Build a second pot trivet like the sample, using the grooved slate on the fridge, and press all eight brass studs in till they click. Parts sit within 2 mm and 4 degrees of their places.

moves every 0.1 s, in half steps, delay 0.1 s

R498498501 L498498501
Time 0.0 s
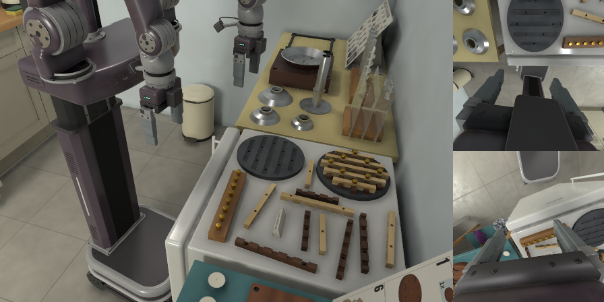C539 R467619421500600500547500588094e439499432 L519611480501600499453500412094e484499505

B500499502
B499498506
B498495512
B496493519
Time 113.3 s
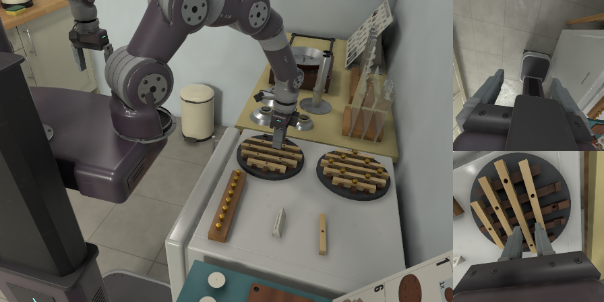C539 R548661466501600501545499589027e512551440 L402619503500600501596500473094e386506464

R517498421500538500500
R517498421500538500500
R515498421498538500500
R517498421498538500500
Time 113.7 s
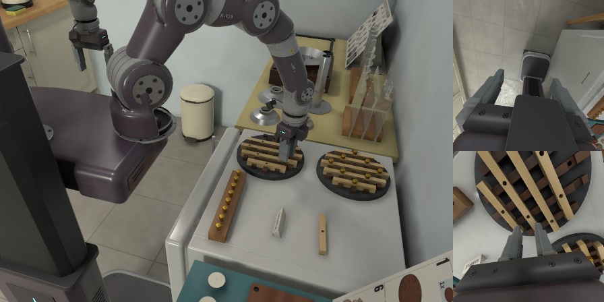C539 R553661450500600501567499574027e515548431 L402619503500600501596500473094e386507464

R519498422498538500500
R517498421498538500500
R517498421498538500500
R517498421500538500500
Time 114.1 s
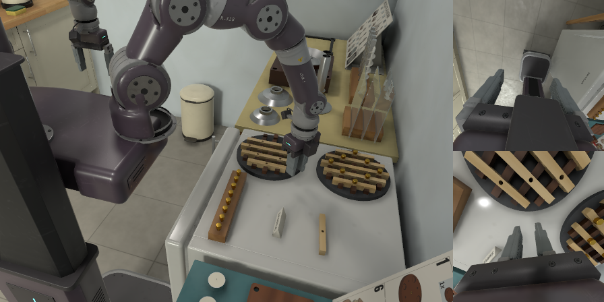C539 R556661436501600501583499556027e518547422 L402619503500600501596500473094e385507464

R517498419500538500500
R517498419498538500500
R517498421498538500500
R517496421498538500500
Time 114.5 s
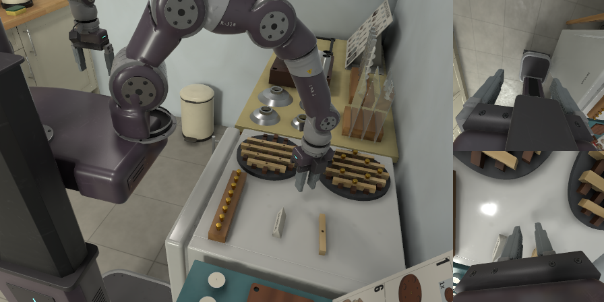C539 R561661417500600501596500527027e520547412 L402619503500600501596500473094e386507464

R519496422498538500500
R519498422498536500500
R516500423500536500500
R516504425500536500500
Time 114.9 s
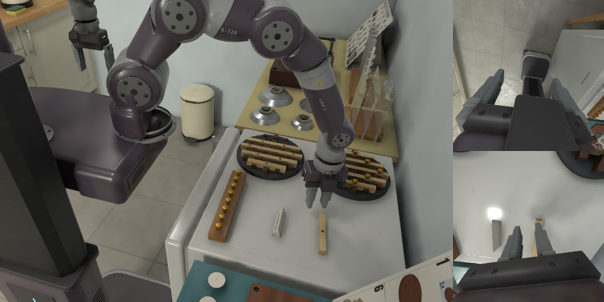C539 R565661401500600500600500501027e523548402 L402619503500600501596500473094e385507464

R515510435498530500500
R509520453498522500500
R505526470498514498500
R502524486
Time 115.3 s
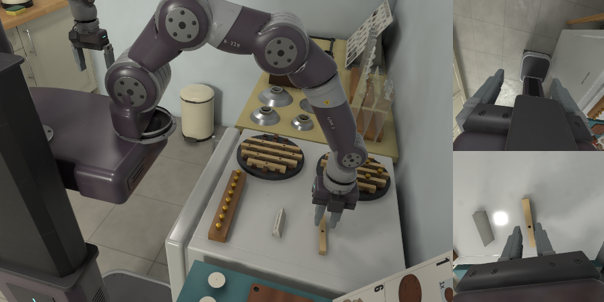C539 R568664389500600500598500481027e525552394 L402619503500600501596500473094e385507464

R498518496
R498508500500500500500
hold
hold
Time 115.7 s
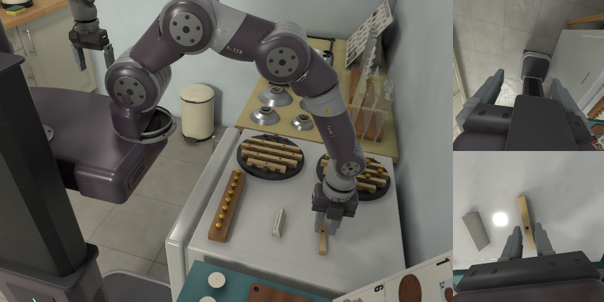C539 R568668388500600500598500479027e526555393 L402619503500600501596500473094e385507464

hold
R496502500
R494506501
R494510501
R496512500
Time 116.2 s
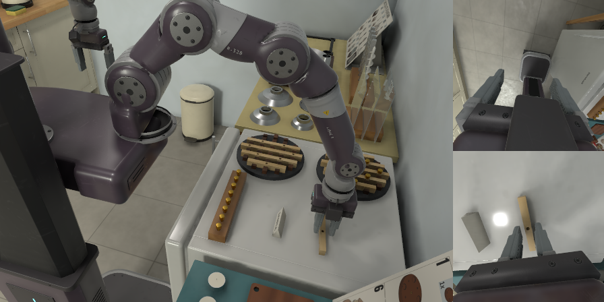C539 R568669388500600500598500479027e526556393 L402619503500600501596500473094e385507464

R498512500
R498508500
hold
hold
